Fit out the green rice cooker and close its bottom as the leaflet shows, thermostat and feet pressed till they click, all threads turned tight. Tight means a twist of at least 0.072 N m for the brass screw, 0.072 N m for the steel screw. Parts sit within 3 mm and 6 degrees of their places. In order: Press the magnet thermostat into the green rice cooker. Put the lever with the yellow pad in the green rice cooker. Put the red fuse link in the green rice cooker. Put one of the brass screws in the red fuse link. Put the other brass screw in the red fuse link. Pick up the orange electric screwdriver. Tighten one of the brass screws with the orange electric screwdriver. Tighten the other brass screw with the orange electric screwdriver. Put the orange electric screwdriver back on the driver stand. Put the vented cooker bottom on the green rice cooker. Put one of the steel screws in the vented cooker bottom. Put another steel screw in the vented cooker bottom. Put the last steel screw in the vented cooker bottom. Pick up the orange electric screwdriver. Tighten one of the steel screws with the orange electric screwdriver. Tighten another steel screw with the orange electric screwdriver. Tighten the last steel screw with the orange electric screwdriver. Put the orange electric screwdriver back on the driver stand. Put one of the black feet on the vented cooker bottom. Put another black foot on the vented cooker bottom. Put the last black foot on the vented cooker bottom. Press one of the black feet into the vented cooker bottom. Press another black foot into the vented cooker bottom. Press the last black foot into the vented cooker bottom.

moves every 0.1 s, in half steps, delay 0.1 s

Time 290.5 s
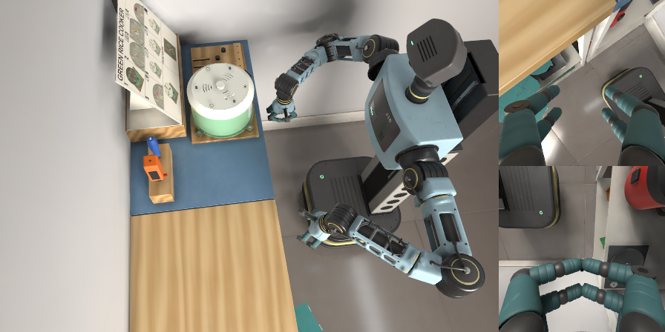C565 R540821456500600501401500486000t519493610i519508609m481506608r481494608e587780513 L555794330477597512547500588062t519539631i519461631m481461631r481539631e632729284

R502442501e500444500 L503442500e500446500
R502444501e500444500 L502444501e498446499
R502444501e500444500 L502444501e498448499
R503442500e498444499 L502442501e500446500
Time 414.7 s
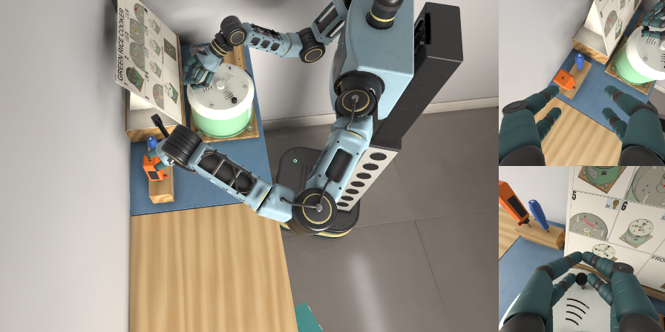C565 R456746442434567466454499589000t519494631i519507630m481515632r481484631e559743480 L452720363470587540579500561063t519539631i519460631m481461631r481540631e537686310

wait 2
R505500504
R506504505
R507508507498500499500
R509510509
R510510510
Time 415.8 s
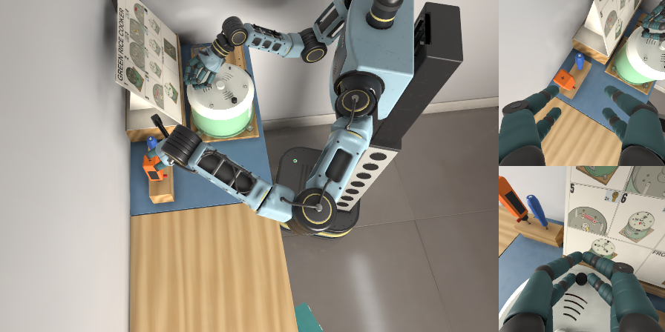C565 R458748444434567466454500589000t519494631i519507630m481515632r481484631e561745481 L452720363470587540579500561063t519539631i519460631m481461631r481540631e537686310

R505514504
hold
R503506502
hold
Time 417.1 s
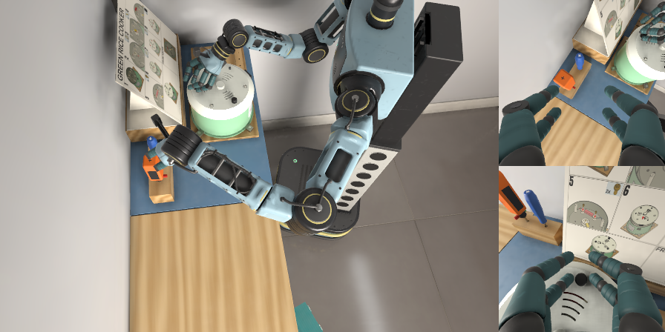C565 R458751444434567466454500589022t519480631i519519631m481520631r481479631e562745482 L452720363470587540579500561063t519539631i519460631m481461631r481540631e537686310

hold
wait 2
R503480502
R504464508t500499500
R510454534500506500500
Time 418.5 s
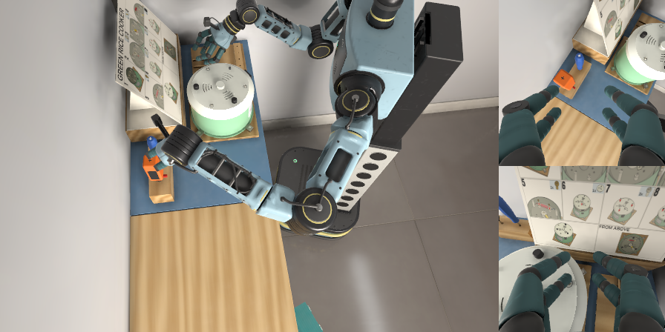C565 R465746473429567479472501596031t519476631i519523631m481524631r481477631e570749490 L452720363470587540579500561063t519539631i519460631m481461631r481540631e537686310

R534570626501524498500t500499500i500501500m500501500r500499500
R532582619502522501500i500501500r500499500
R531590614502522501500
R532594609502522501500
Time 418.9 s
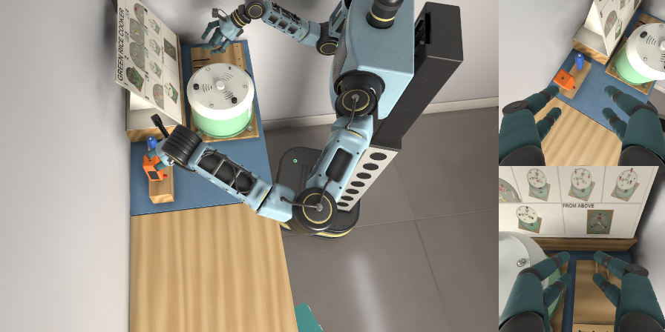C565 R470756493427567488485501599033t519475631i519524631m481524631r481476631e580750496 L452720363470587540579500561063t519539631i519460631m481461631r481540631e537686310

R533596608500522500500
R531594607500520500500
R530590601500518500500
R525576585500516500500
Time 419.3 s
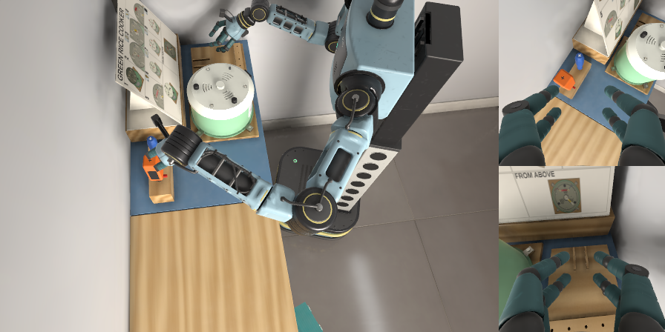C565 R474771510426567497496501600033t519475631i519525631m481525631r481475631e589751498 L452720363470587540579500561063t519539631i519460631m481461631r481540631e537686310

R519558566503512500500
R512534541503508500500
R508518520
R504506508500502500500
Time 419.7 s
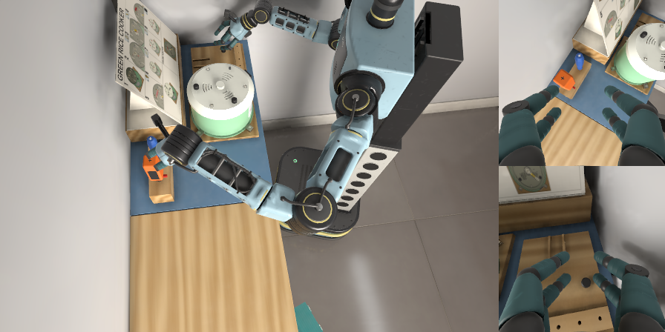C565 R477781522426567502503500600033t519475631i519525631m481525631r481475631e592751500 L452720363470587540579500561063t519539631i519460631m481461631r481540631e537686310

hold
hold
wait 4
R502516501
R503534502500502500500
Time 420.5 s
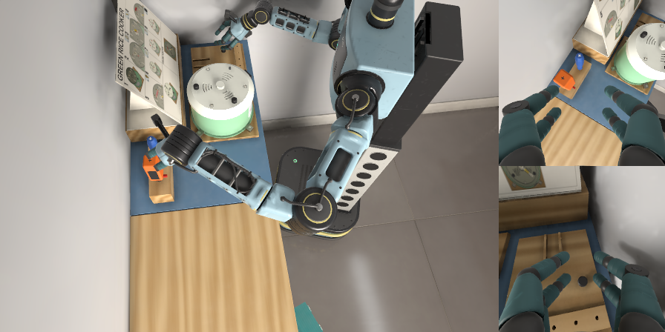C565 R478782523426567503504500600033t519475631i519525631m481525631r481475631e592751500 L452720363470587540579500561063t519539631i519460631m481461631r481540631e537686310

R503548502
R503550502
R502538501
hold
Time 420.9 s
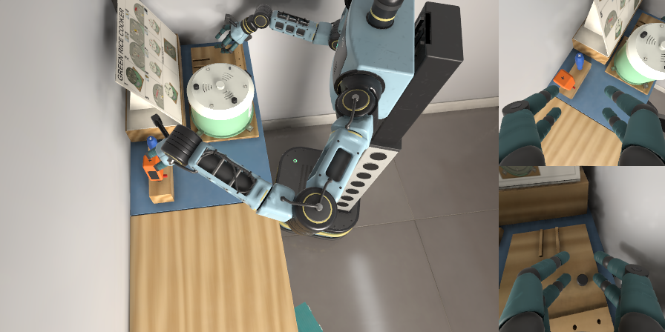C565 R478788523426567503505500600033t519475631i519525631m481525631r481475631e592751499 L452720363470587540579500561063t519539631i519460631m481461631r481540631e537686310

hold
Rt500506500i500495500m500495500r500505500
hold
Rt500506500i500495500m500495500r500505500
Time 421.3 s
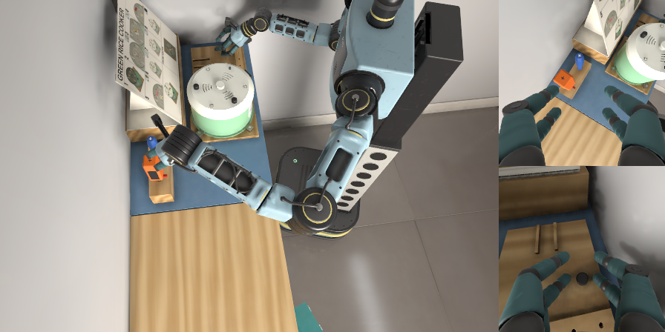C565 R478791523426567503505500600031t519476631i519524631m481524631r481476631e592751499 L452720363470587540579500561063t519539631i519460631m481461631r481540631e537686310

Rt500506500i500495500m500495500r500505500
Rt500506500i500495500m500495500r500505500
Rt500506500i500495500m500495500r500505500
Rt500506500i500495500m500494500r500505500
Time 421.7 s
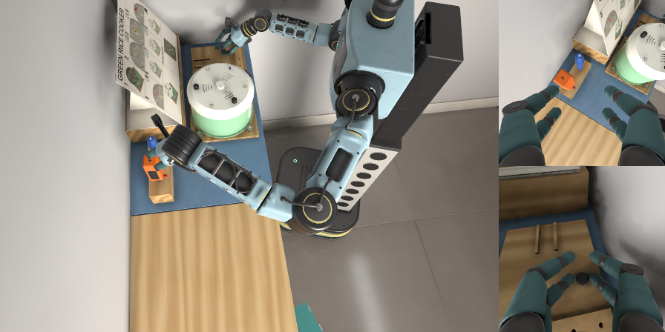C565 R478791523426567504505500600017t519485632i519518631m481518631r481482631e592751499 L452720363470587540579500561063t519539631i519460631m481461631r481540631e537686310

Rt500506500i500495500m500494500r500505500
Rt500506500i500495500m500499500r500500499
Rt500506499i500495500m500500499r500500499
Ri500495500
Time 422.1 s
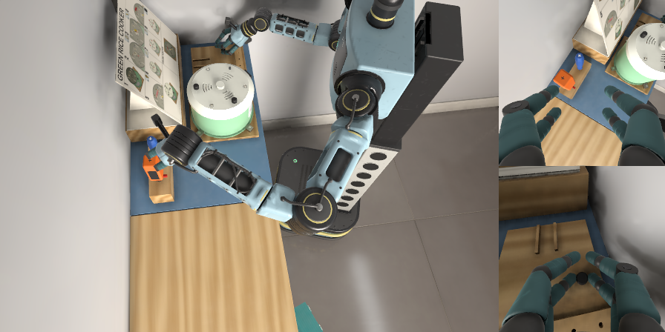C565 R478791523426567504505500600004t519492632i519512631m481516632r481484632e592751499 L452720363470587540579500561063t519539631i519460631m481461631r481540631e537686310

Ri500495500
Rt500501500i500495500
Rt500502499i500496498m500496499r500504499
Rt500503498i500495497m500494498r500506498
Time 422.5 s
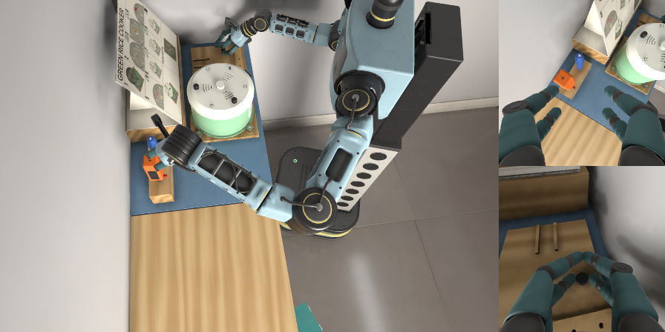C565 R478791523426567504505500600000t519494631i519508632m481517631r481483631e592751499 L452720363470587540579500561063t519539631i519460631m481461631r481540631e537686310

hold
Rt500503499
Rt500503499m500494498
hold
R502496501
R503480502
R503460500
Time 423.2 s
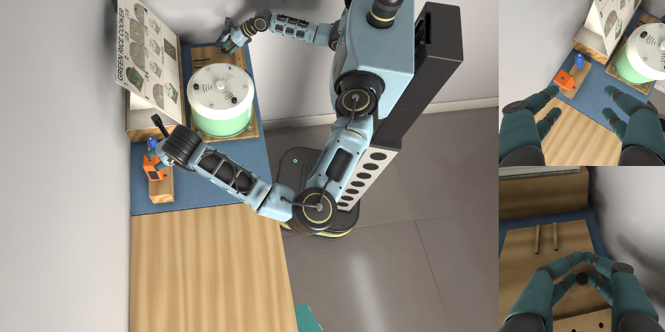C565 R478791523426567504505500600000t519495631i519508631m481516631r481484631e592751499 L452720363470587540579500561063t519539631i519460631m481461631r481540631e537686310

R505432484502494501500e506500509
R507410463502488501500e507498510
R509400437500480500500e509498511
R512398415499472502500i500496498
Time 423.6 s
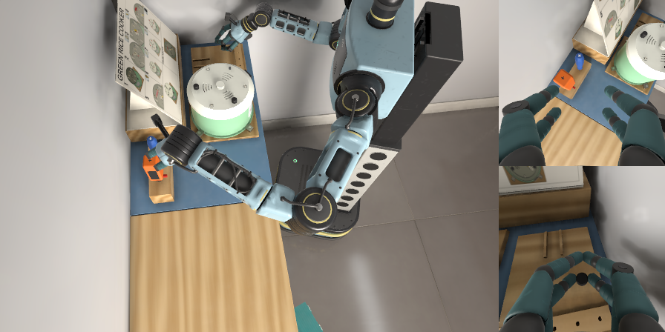C565 R478783521426567502503500600000t519495631i519508631m481516631r481484631e593751500 L452720363470587540579500561063t519539631i519460631m481461631r481540631e537686310

R513402401497468500500
R515402395500466500500
R514402392500464500500t500502499
R514404392500462500500
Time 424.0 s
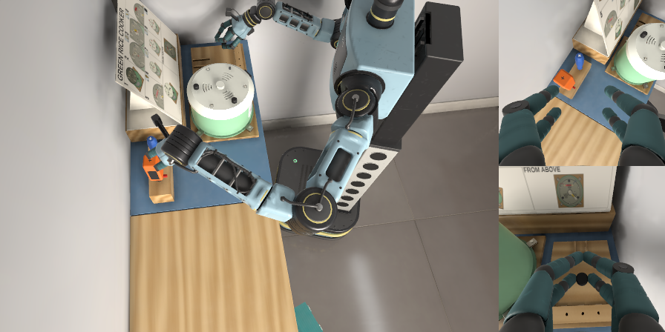C565 R480767507426567491488500599000t519495631i519508631m481516631r481484631e593751501 L452720363470587540579500561063t519539631i519460631m481461631r481540631e537686310

R515408387498460499500
R516418383498456499500
R517432381498452499500
R516450383497450500500
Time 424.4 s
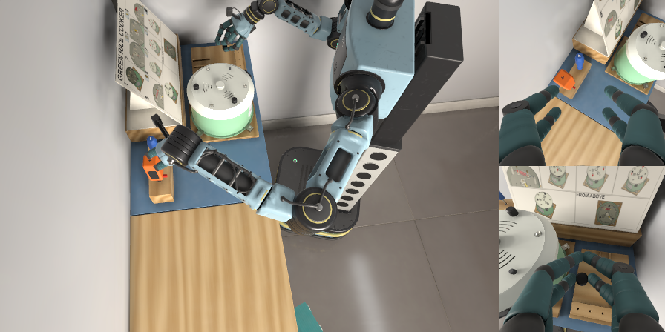C565 R482753489430567477468500595000t519495631i519508631m481516631r481484631e589750502 L452720363470587540579500561063t519539631i519460631m481461631r481540631e537686310

R515468390497448500500
R515482397498450499500
R514490416500458500500
R511494437500468500500i500497499
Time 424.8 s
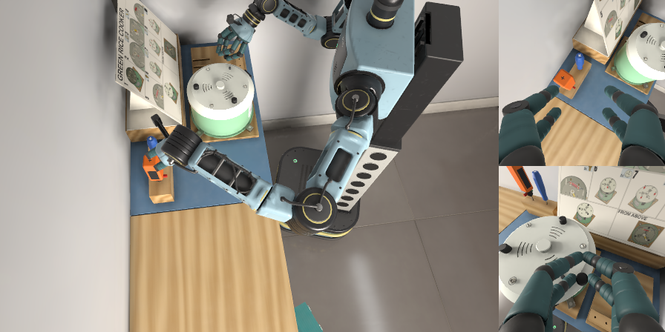C565 R484746471439567459445500583000t519495631i519508631m481516631r481484631e582750502 L452720363470587540579500561063t519539631i519460631m481461631r481540631e537686310

R508496461497480500500
R504498481
hold
R503500500500498500500
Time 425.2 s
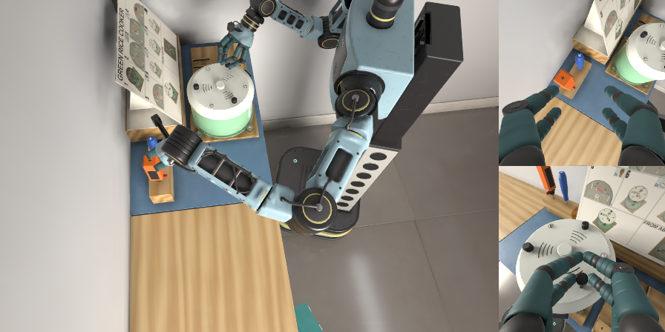C565 R485746463445567451434500575000t519495630i519508631m481516631r481484631e580749502 L452720363470587540579500561063t519539631i519460631m481461631r481540631e537686310

hold
hold
R502498501
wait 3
R503502502
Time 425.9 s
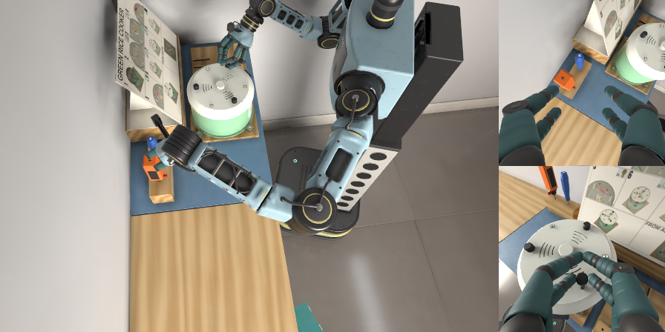C565 R485746463445567450433500574000t519495630i519508631m481516631r481484631e579749502 L452720363470587540579500561063t519539631i519460631m481461631r481540631e537686310

R506506505
R507508507
R509510509
R509510509
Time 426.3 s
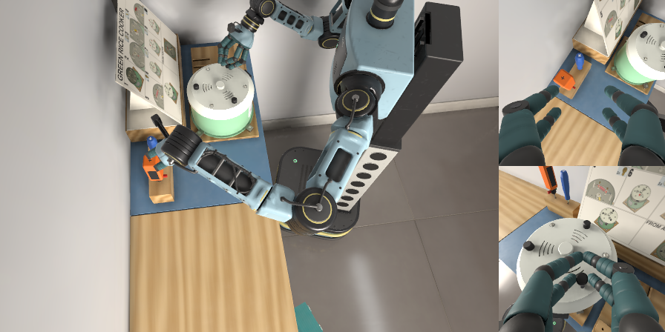C565 R486747463445567450433500574000t519495630i519508631m481516631r481484631e580749502 L452720363470587540579500561063t519539631i519460631m481461631r481540631e537686310

R509512509500498500500
R507512507
R507514507
R506514505
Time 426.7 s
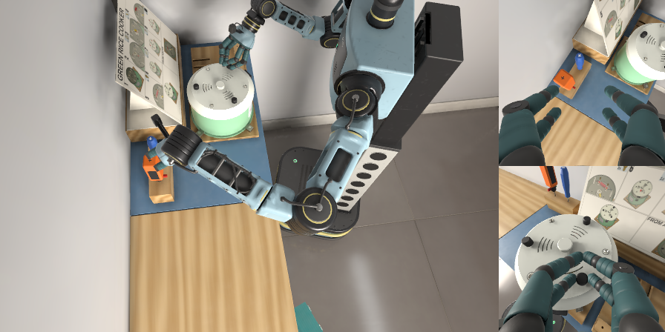C565 R486749464446567450433500574000t519495630i519508631m481516631r481484631e582750502 L452720363470587540579500561063t519539631i519460631m481461631r481540631e537686310

R505514504
R503512502
hold
hold
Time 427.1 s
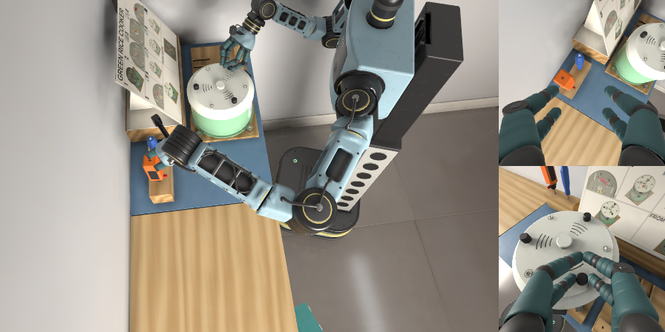C565 R487751464446568450432500574000t519495630i519508631m481516631r481484631e583750503 L452720363470587540579500561063t519539631i519460631m481461631r481540631e537686310

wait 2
Rt500501499
Rt500496500i500502499m500498499r500502499
Rt500487501i500510500m500503500r500497500
Rt500483500i500514500m500506500r500494500
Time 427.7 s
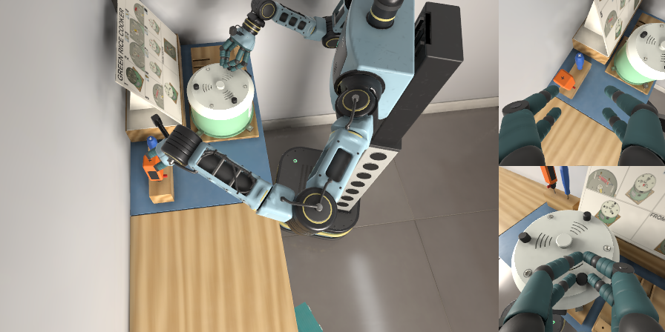C565 R487751464446568450432500574000t519494630i519508631m481516631r481484631e584750503 L452720363470587540579500561063t519539631i519460631m481461631r481540631e537686310

Rt500486500m500507500r500494500
Rm500505500
Rm500502500r500498500
Rt500500501
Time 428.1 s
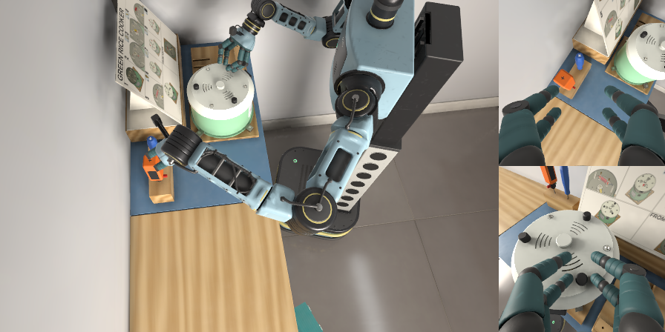C565 R487751465446568450432500574027t519478631i519521631m481522631r481478631e584750503 L452720363470587540579500561063t519539631i519460631m481461631r481540631e537686310

Rt500501500
Rt500501500
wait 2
R502482501
R503464502499500502500
R506450505
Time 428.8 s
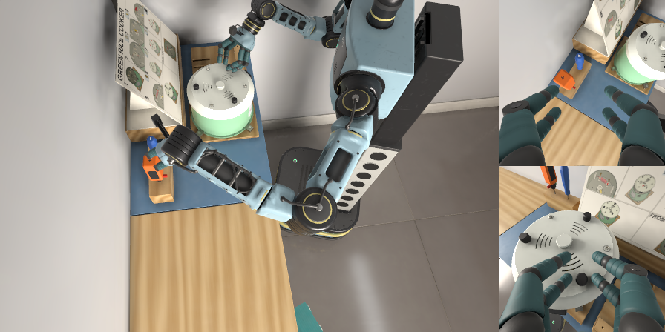C565 R487750464446568450432500574028t519478631i519522631m481522631r481478631e583750503 L452720363470587540579500561063t519539631i519460631m481461631r481540631e537686310

R510448507
R508460506
R506476505499502502500
hold
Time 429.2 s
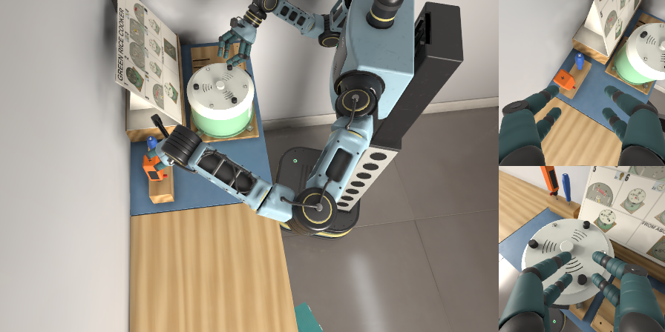C565 R488743465445567450433500574028t519478631i519522631m481522631r481478631e581749503 L452720363470587540579500561063t519539631i519460631m481461631r481540631e537686310

Rt500505500i500496500m500496500r500505500
hold
Rm500496500
Rt500505500i500496500m500496500r500505500
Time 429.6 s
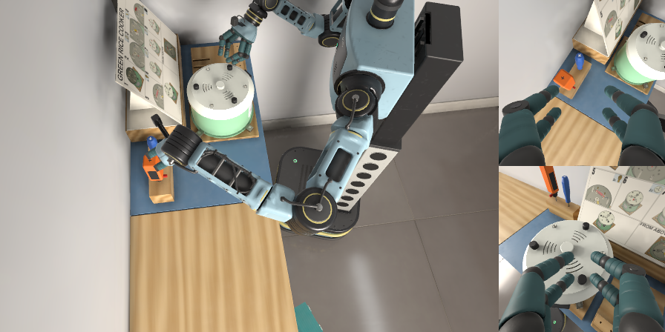C565 R488742465445567450433500574021t519482631i519519631m481519631r481481631e580749503 L452720363470587540579500561063t519539631i519460631m481461631r481540631e537686310

Ri500496500m500496500r500504500
Rt500505500i500496500m500496500r500504500
Rt500505500i500496500m500496500r500505500
Rt500505500i500496500m500496500
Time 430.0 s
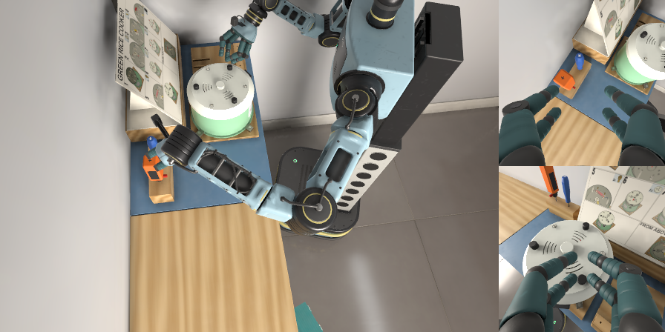C565 R488742465445567450433500574012t519487631i519515631m481515631r481486631e580749503 L452720363470587540579500561063t519539631i519460631m481461631r481540631e537686310

Rt500505500i500496500m500496500r500504500
Rt500505500i500496500m500496500r500505500
Rt500505500i500496500m500496500
Ri500496500m500496500r500505500
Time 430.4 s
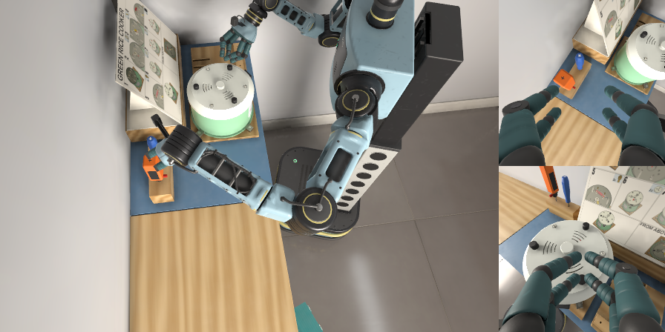C565 R488742465445567450433500574002t519493631i519511631m481511631r481491631e580749503 L452720363470587540579500561063t519539631i519460631m481461631r481540631e537686310

R503500500i500496500m500501500r500504500
R503506500i500496500
R502514501i500495500m500502500
R503520502t500503499i500497499m500496499r500503499
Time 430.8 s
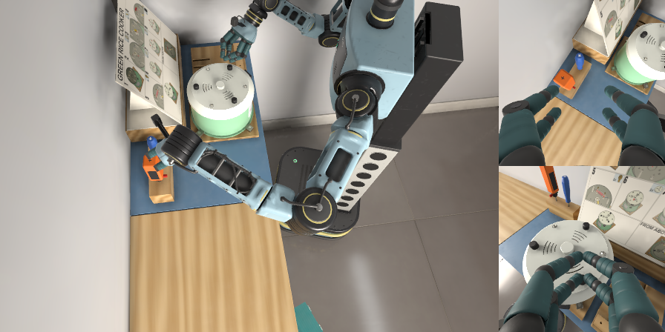C565 R488743465445567450433500574000t519495631i519509631m481510631r481495631e581749503 L452720363470587540579500561063t519539631i519460631m481461631r481540631e537686310

R503522502t500504498i500495497m500493498r500504498
R503524502r500504498
R503522502t500504498r500504498
R503520502i500495498
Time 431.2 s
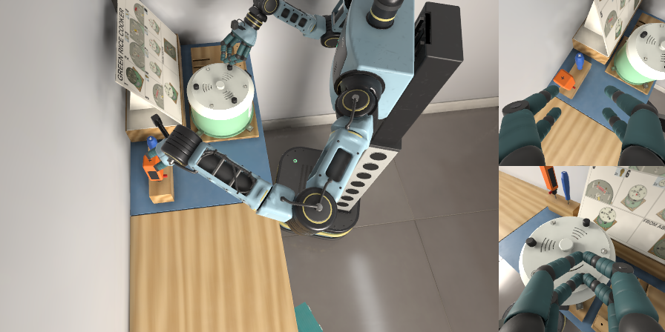C565 R488746465445567450433500574000t519496631i519508631m481508631r481495631e583749503 L452720363470587540579500561063t519539631i519460631m481461631r481540631e537686310

R502518501
R502516501
R502516501
R500516503
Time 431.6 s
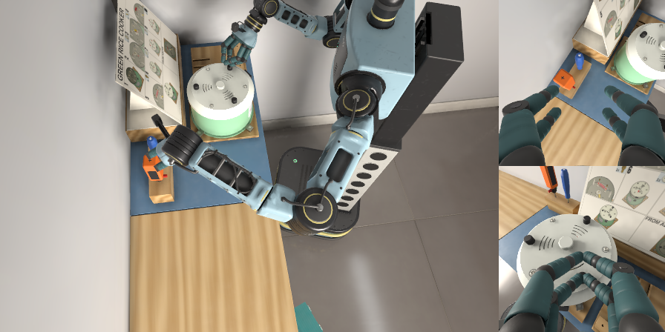C565 R488748465444566450433500574000t519496631i519508631m481508631r481496630e584750503 L452719363470587540579500561063t519539631i519460631m481461631r481540631e537686310

R500516503t500503499i500496498
hold
Rr500503499
Rm500496498
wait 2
R500502503t500502499r500502500
R499486502
R487470491501504498500
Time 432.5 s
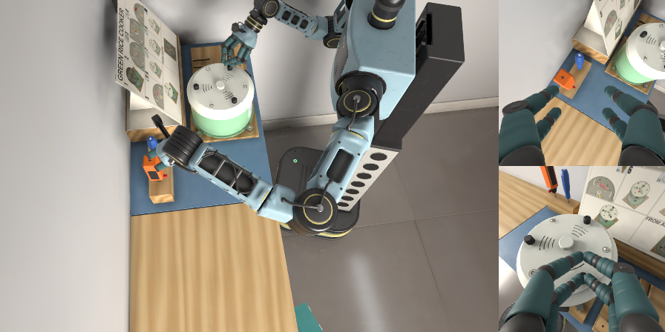C565 R488748465444566450433500574000t519496631i519509631m481509630r481496629e584750503 L452720363470587540579500561063t519539631i519460631m481461631r481540631e536686310

R470456476500508500500
R446460456500514500500
R424474438500520500500
R408488429502524501500
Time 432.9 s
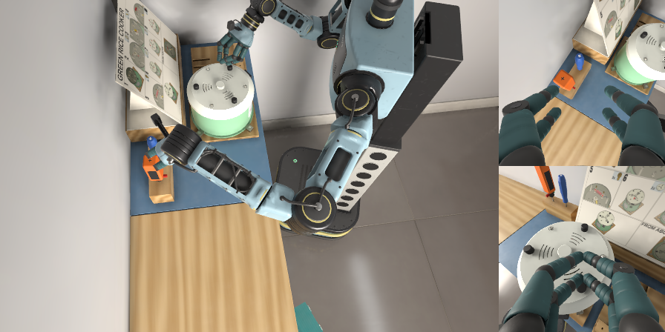C565 R484744462443567452436500577000t519496631i519509631m481509630r481496630e578749501 L452720363470587540579500561063t519539631i519460631m481461631r481540631e537686310

R401494426500528503500
R404498428500528503500
R412502434500524503500
R436512449499518502500
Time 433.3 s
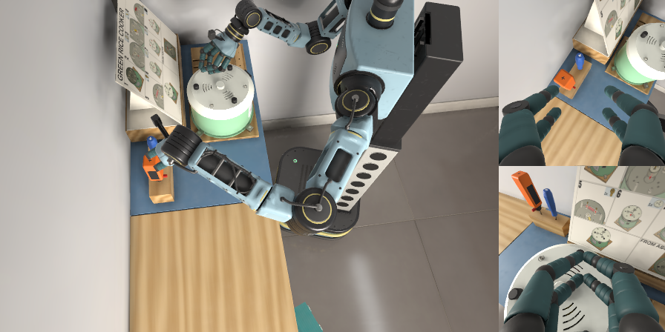C565 R468743451437567460447500585000t519496631i519509631m481509630r481496630e565747491 L451720363470587540579500561063t519539631i519460631m481461631r481540631e537686310

R459524468499512502500i500497499
R482528484
R494528495t500502499
R500522500
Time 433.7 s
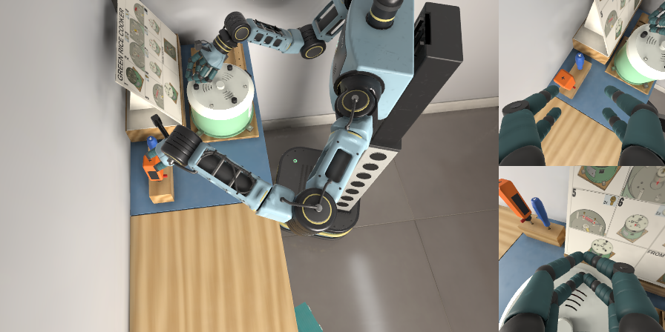C565 R460745444434567466454500589000t519496631i519509631m481509630r481496630e560744485 L452720363470587540579500561063t519539631i519460631m481461631r481540631e537686310

R502518501
R502516501
R502516501
R500518503
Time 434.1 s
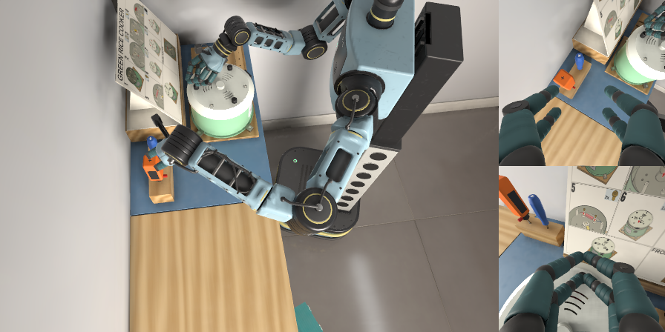C565 R459748444434566466454500589000t519496631i519509631m481509630r481496630e561745485 L452719363470587540579500561063t519539631i519460631m481461631r481540631e537686310

R502518504r500502499
hold
hold
Rm500496499
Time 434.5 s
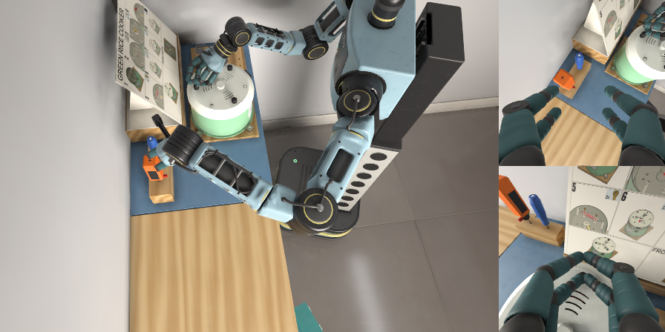C565 R460748444433566465454500589000t519496631i519509631m481509630r481496629e562745485 L452719363470587540579500561063t519539631i519460631m481461631r481540631e537686310

hold
hold
R500518503i500497498
R500520503
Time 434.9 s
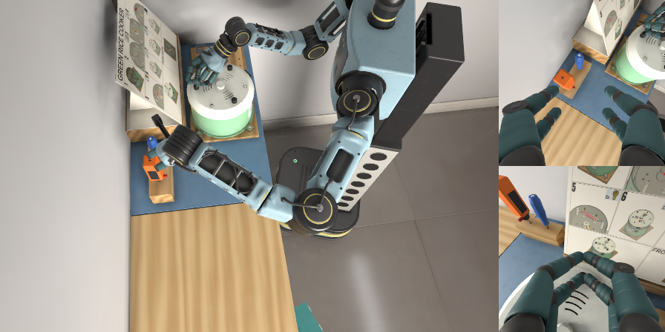C565 R460748444433566465454500589000t519496631i519509631m481509630r481496629e562745485 L452720363470587540579500561063t519539631i519460631m481461631r481540631e536686310

R500522503
R501522506
hold
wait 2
R502508504
